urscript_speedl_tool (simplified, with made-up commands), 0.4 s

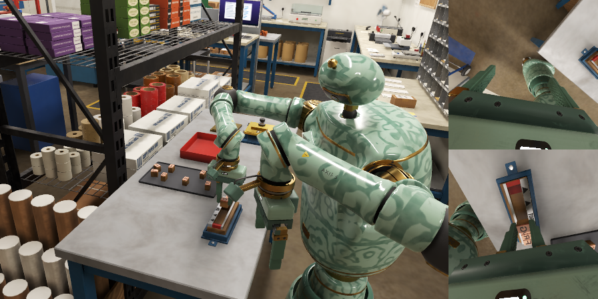R 38 631 943, -1 100 0, -96 -1 29, 25. L 114 475 568, 0 100 0, -14 0 99, 110. Base. Camera 721, 3 44 90, 100 -6 0

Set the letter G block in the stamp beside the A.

right: speedl(in_tool([0.001, -0.004, 0.024, 0.00, 0.00, 0.00]), a=5)
right: rq_move(255)
left: speedl(in_tool([0.000, 0.000, 0.000, 0.00, 0.00, 0.00]), a=5)
left: rq_move(0)
set_base([0.000, 0.000, 0.000])
